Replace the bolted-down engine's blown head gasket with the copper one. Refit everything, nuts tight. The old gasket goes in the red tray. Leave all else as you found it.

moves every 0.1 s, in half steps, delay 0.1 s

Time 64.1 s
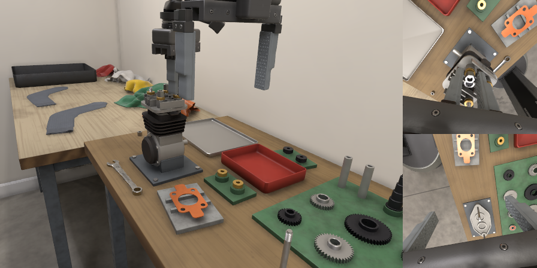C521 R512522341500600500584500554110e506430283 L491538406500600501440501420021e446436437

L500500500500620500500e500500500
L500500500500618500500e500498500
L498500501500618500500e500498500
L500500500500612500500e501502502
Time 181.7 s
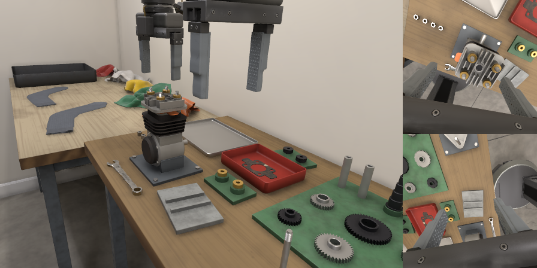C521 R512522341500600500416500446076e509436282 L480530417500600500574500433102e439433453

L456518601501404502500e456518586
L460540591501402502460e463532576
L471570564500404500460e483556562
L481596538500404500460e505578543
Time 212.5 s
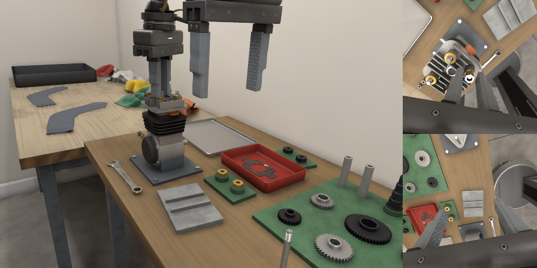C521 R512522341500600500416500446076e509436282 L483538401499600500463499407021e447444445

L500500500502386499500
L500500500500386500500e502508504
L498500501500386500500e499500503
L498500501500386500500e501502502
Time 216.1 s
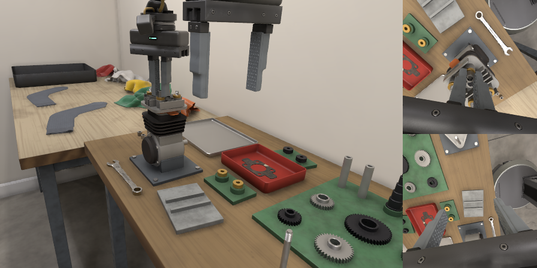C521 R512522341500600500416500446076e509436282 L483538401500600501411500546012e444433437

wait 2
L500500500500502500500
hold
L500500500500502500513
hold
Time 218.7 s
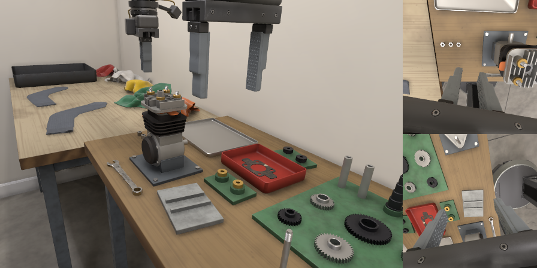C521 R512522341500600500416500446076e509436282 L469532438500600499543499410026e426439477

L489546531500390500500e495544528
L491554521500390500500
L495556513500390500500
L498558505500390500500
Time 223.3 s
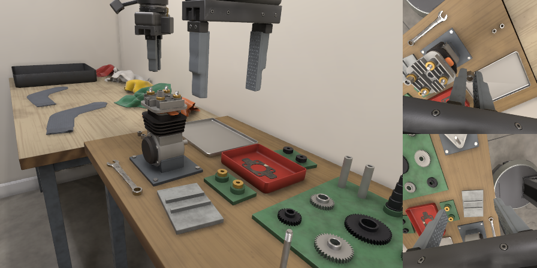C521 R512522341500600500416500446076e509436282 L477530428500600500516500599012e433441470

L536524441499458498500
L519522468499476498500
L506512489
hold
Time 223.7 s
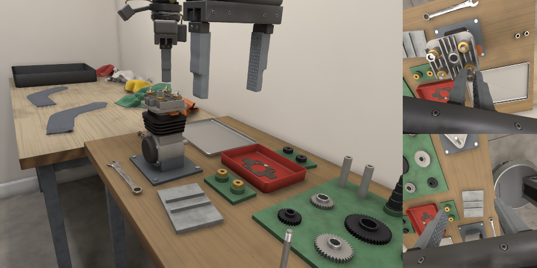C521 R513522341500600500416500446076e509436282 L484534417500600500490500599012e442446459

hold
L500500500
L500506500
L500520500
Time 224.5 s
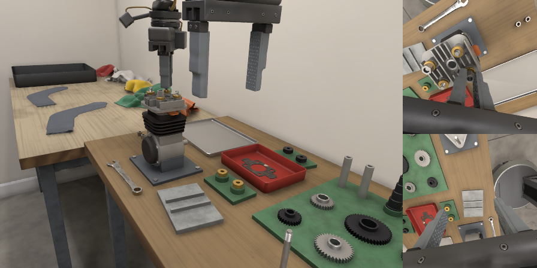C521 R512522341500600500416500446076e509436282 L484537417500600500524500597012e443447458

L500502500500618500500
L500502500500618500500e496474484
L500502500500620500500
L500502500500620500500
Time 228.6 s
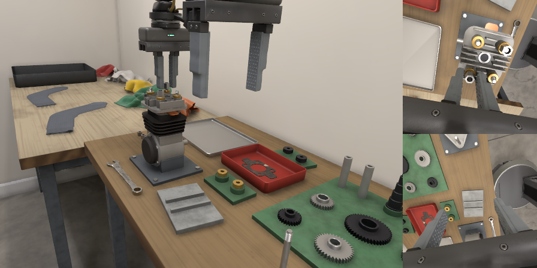C521 R512522341500600500416500446076e509436282 L484538417500600500422500438021e442439453

L498500501500380500500
L498500501500382500500
L500500500500382500500
L500500500500380500500e505520507
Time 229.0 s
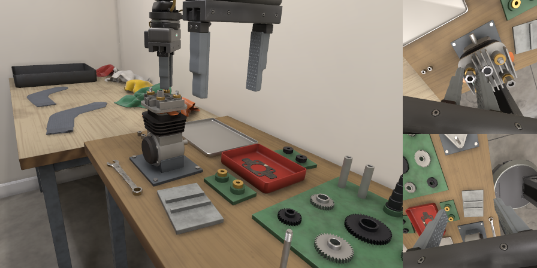C521 R512522341500600500416500446076e509436282 L484538417500600500497500400021e442444456

L500500500500382500500
L500498500500380500500e502504499
L500500500501380502500
L499500498500382500500e499496498
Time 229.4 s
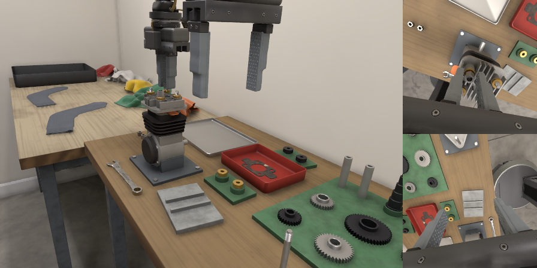C521 R512522341500600500416500446076e509436282 L484538417500600500575500434021e443447458

L499500498500382500500e499496498
L500498500500380500500e500498500
L498500501500380500500e500500500
L498500501500382500500
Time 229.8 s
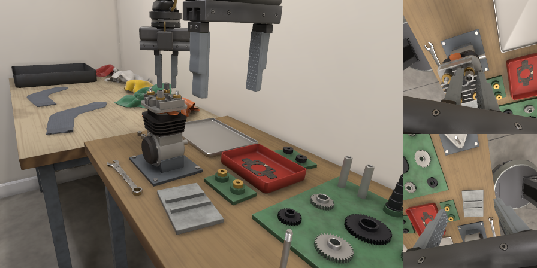C521 R512522341500600500416500446076e509436282 L484537417500600500599500515021e443447458

L500500500500382500500e499498498
L500500500500382500500
L500498500500406500500e501504502
L500500500498454501500
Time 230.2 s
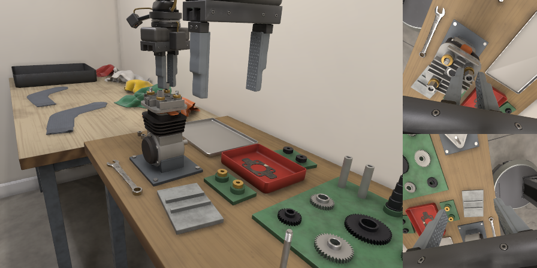C521 R512522341500600500416500446076e509436282 L484537417500600500552500585021e443448458

L501500502500488500500
L498500501
L498498501500500500500
L500498500
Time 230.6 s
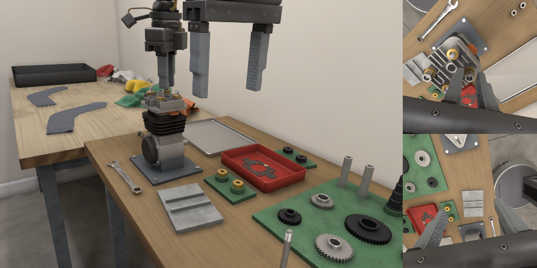C521 R512522341500600500416500446076e509436282 L484537417500600500534500594021e443448458

L500500500500500500479
hold
hold
hold
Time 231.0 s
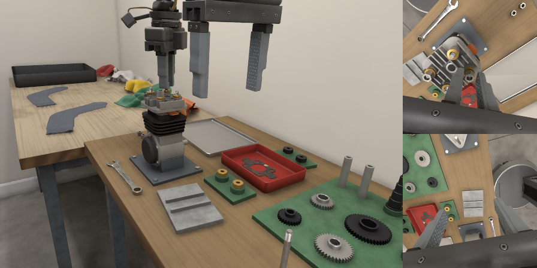C521 R512522341500600500416500446076e509436282 L484537417500600500533500594014e443448458

hold
hold
L500500500500526500500
L500500500500572500500
L500500500500606500500e496476491
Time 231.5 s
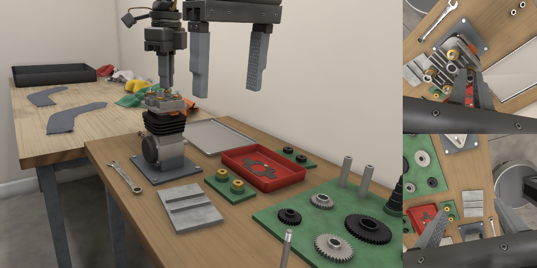C521 R512522341500600500416500446076e509436282 L484537417500600500540500592012e443448458

L500500500500618500500
L500500500500620500500
L500500500500620500500e495474487
L501500502500618500500
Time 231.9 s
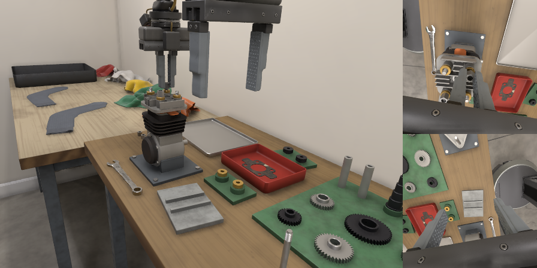C521 R512522341500600500416500446076e509436282 L484537417500600500594500534012e443444456

L501500502500618500500
L501500502500620500500e495474483
L501500502500620500500
L501500502500618500500
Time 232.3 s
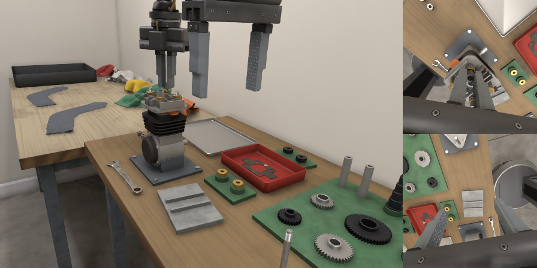C521 R512522341500600500416500446076e509436282 L484537417500600500586500449012e442438452

L501500502500618500500e495474478
L503500501500620500500
L503500501500620500500
L503500501499620498500e497490493
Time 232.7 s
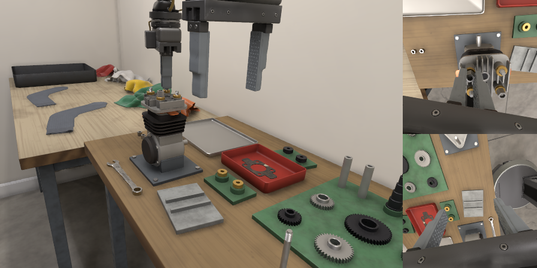C521 R512522341500600500416500446076e509436282 L484537417499600500517500401012e441433448

L502500499500618500500e499498498
L502500499500618500500e500500500
L502500499500620500500e500502504
L502500499500620500500
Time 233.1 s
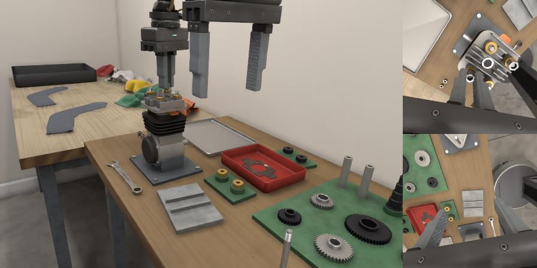C521 R512522341500600500416500446076e509436282 L484537417500600500435500424012e441432446

L502500499498620501500e500502504
L502500499500618500500
L500500500500620500500e500502504
L500500500500620500500
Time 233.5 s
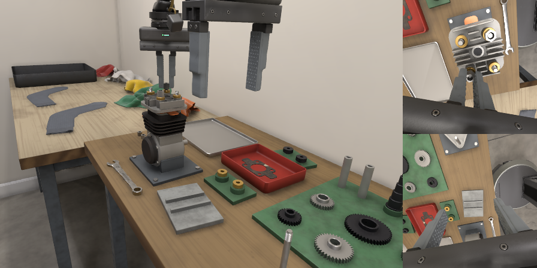C521 R512522341500600500416500446076e509436282 L484538417500600501400500501012e441431446

L500500500498620501500
L500500500500594500500
L500500500500546500500
L500500500500512500500
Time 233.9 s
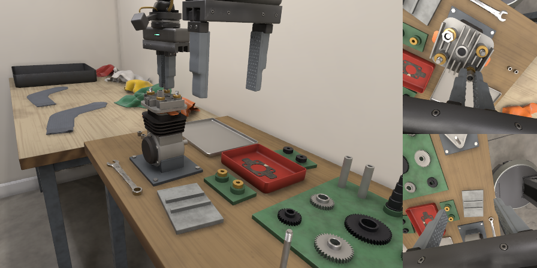C521 R512522341500600500416500446076e509436282 L484538417500600500432500573012e440430445

hold
hold
L500500500500500500510
L500500500500500500509
hold
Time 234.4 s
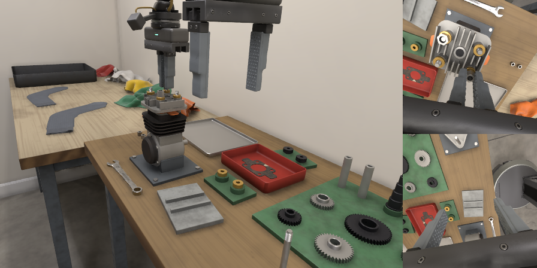C521 R512522341500600500416500446076e509436282 L484538417500600500436500577012e440429444

hold
L500500500500474500500
L500500500500428500500
L500500500500394500500
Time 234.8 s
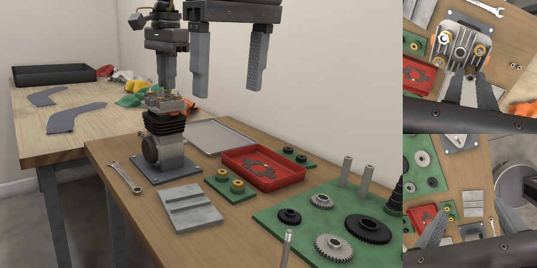C521 R512522341500600500416500446076e509436282 L484538417500600500431500572021e440430445

L498500501500384500500
L498500501500380500500
L500500500500382500500
L500500500500382500500e504520516
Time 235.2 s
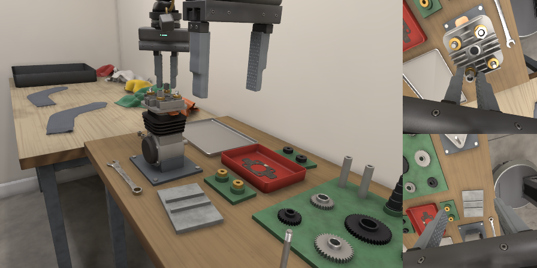C521 R512522341500600500416500446076e509436282 L484538417500600500400500498021e441435450

L500500500500382500500
L499500498500380500500
L500500500500380500500
L500500500500382500500
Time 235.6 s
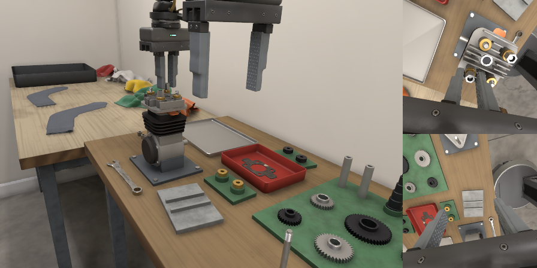C521 R512522341500600500416500446076e509436282 L484538417500600500437500423021e442440453

L500500500500382500500
L498500501500380500500e502518510
L498500501500382500500
L500500500500382500500
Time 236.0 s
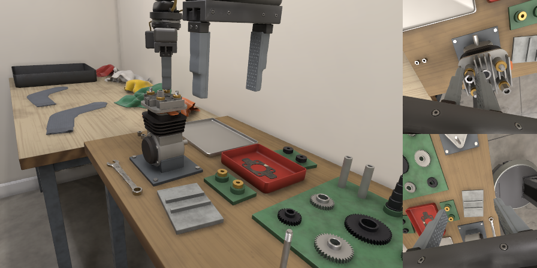C521 R512522341500600500416500446076e509436282 L484538417500600500519500402021e443445457

L500500500500380500500e503508501
L500500500501382502500
L499498498501382502500e500496496
L499500498500382500500e499496498
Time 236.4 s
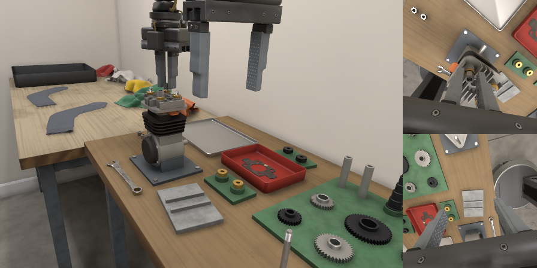C521 R512522341500600500416500446076e509436282 L485538417500600500587500452021e443448458

L500500500502382499500e500498500
L498500501500380500500e500500500
L498500501500380500500
L500500500500380500500e500500500
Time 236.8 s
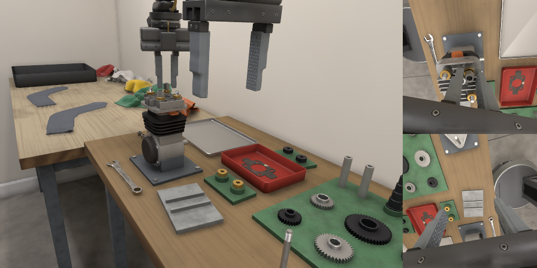C521 R512522341500600500416500446076e509436282 L484538417500600500594500535021e443447458

L500500500500380500500e500498500
L500498500500408500500
L499500498500452500500
hold
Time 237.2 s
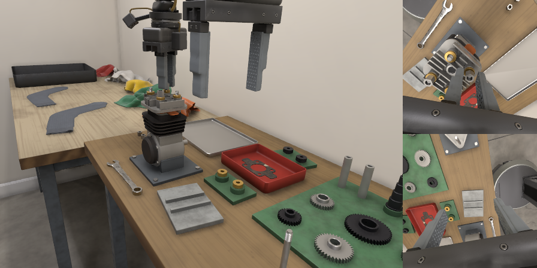C521 R512522341500600500416500446076e509436282 L484538417500600500539500592021e443448458

hold
hold
L498500501500500500479
hold
hold
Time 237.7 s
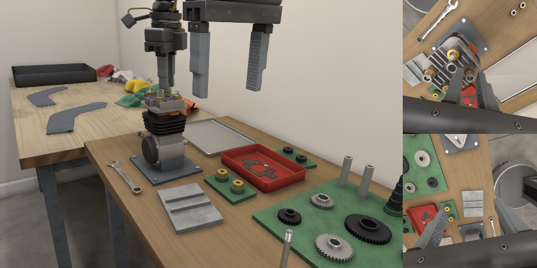C521 R512522341500600500416500446076e509436282 L484538417500600500534500594021e444449458

hold
hold
hold
L500500500500526500500
L500500500500572500500
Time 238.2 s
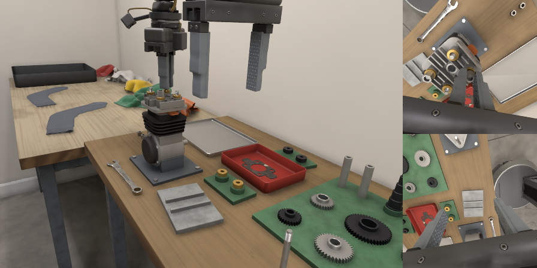C521 R512522341500600500416500446076e509436282 L484538417500600500535500593012e443449458

L500500500500608500500e496478491
L500500500500618500500
L500500500500618500500e495472487
L500500500500618500500
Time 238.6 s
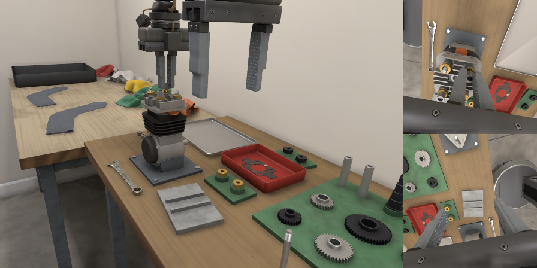C521 R512522341500600500416500446076e509436282 L484538417500600500590500543012e443445457

L500500500500618500500
L500500500500620500500e496474484
L500500500500620500500
L500500500500620500500
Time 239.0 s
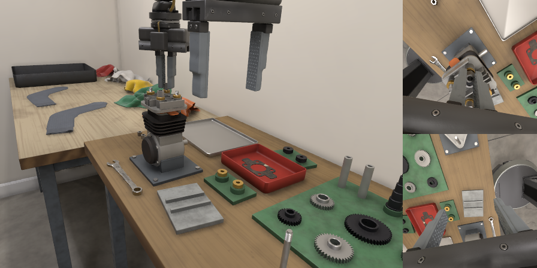C521 R512522341500600500416500446076e509436282 L484538417500600500591500459012e442440454

L500500500500618500500e496476480
L500500500500618500500
L500500500500620500500
L500500500500620500500
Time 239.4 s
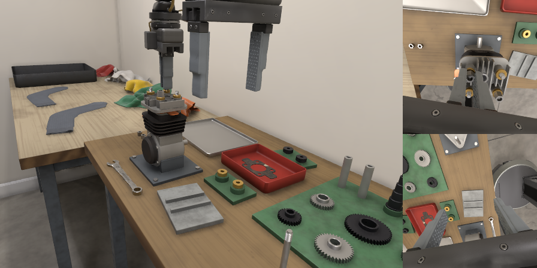C521 R512522341500600500416500446076e509436282 L484538417500600500527500404012e441435450

L500500500500620500500e498488486
L500500500500618500500e500496494
L500500500500618500500e499500498
L500500500500620500500e501502502
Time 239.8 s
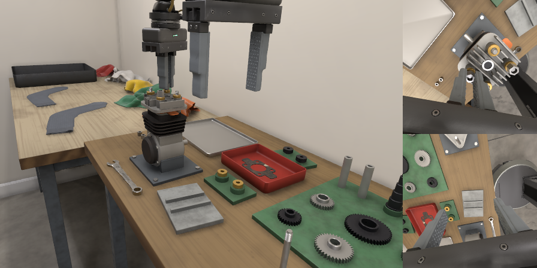C521 R512522341500600500416500446076e509436282 L484538417500600500443500418012e441432447

L500500500500620500500
L500500500500620500500e500500500
L500500500500618500500
L500500500500618500500e502504504
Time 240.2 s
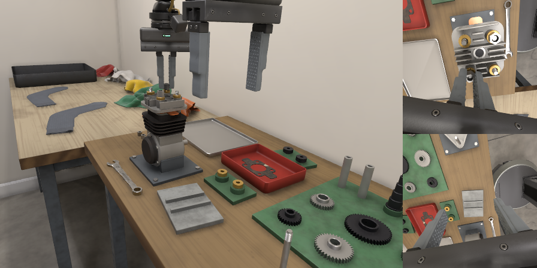C521 R512522341500600500416500446076e509436282 L484538417500600500400500491012e441432446

L500500500500618500500
L500500500500620500500
L500500500500594500500
L500500500500548500500
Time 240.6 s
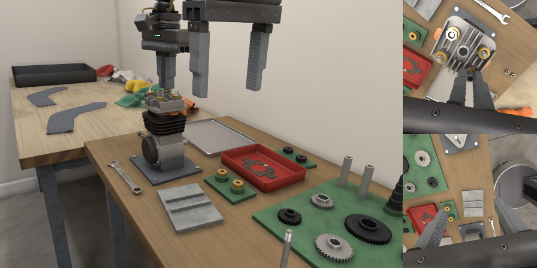C521 R512522341500600500416500446076e509436282 L484538417500600500428500569012e441431445

hold
hold
L500500500500498500510
L500500500500498500509
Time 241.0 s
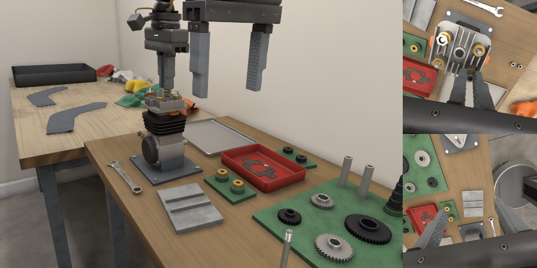C521 R512522341500600500416500446076e509436282 L484538417500600500436500577012e440430444

L500500500500500500500
hold
L500500500500492500500
L500498500500452500500
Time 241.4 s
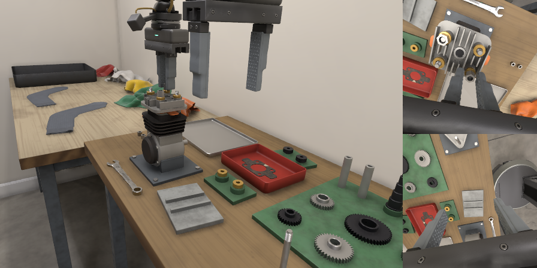C521 R512522341500600500416500446076e509436282 L484538417500600500436500577021e440430444

L500498500500408500500
L498500501500386500500
L499502503500382500500
L500500500500380500500
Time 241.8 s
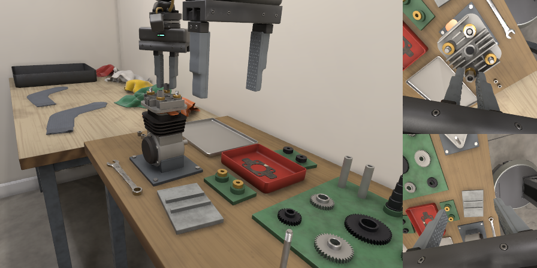C521 R512522341500600500416500446076e509436282 L484538417500600500402500522021e441433448

L500500500500380500500
L500500500500382500500e504522516
L500500500500380500500
L500500500500382500500
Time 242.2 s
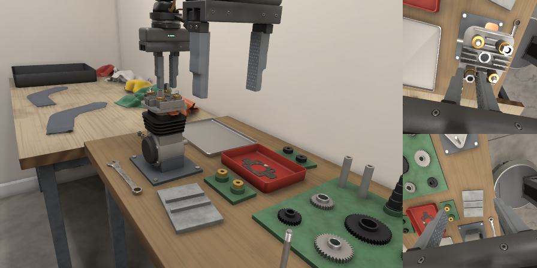C521 R512522341500600500416500446076e509436282 L484538417500600500421500439021e442438452

L500500500500382500500
L498500501500382500500
L500500500500380500500e504520509
L500500500500382500500
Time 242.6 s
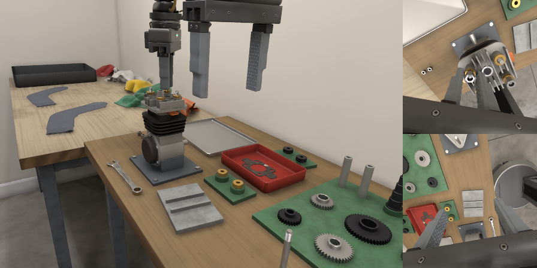C521 R512522341500600500416500446076e509436282 L484538417500600500497500400021e443444456

L499500498500382500500
L500500500500382500500e503512503
L500500500501380502500e501500497
L498500501501382502500
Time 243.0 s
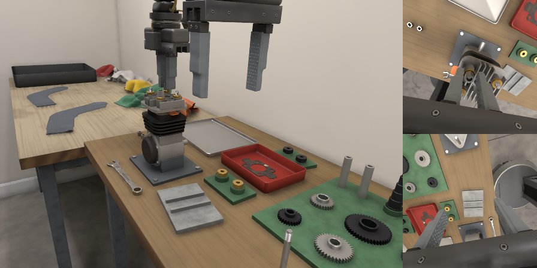C521 R512522341500600500416500446076e509436282 L485538417500600500574500433021e443447458

L497500499500382500500e500500500
L500500500500382500500
L500498500500380500500e500494496
L500500500500382500500e500500500
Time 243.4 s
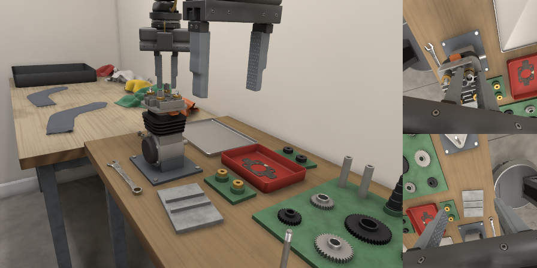C521 R512522341500600500416500446076e509436282 L484538417500600500599500514021e443448458

L500500500500382500500e499496498
L499502498500380500500e500500500
L500498500500388500500
L498500501500428500500
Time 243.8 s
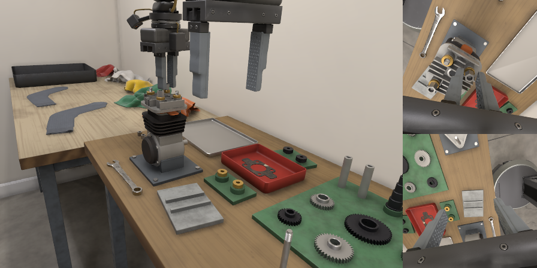C521 R512522341500600500416500446076e509436282 L484538417500600500554500584021e443447458

L498500501500472500500
L500500500
hold
L500500500500500500479
hold
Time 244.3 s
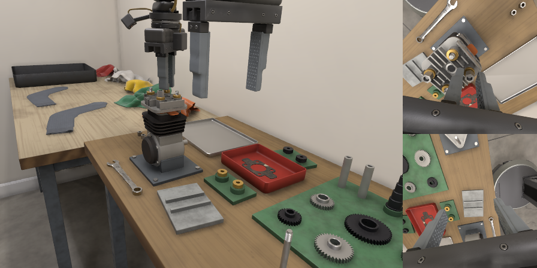C521 R512522341500600500416500446076e509436282 L484538417500600500534500594021e444449458

hold
hold
L500500500500510500500
L500500500500550500500e498484494
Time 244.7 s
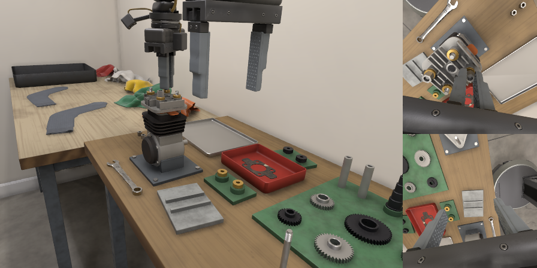C521 R512522341500600500416500446076e509436282 L484538417500600500534500594012e444449458

L500500500500592500500
L500500500500614500500
L500500500500618500500e495476489
L500500500500618500500
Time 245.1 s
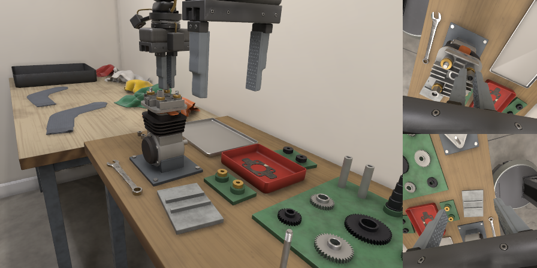C521 R512522341500600500416500446076e509436282 L484538417500600500579500561012e443446457

L501500502500618500500
L501500502500618500500e496474484
L501500502500620500500
L501500502500618500500
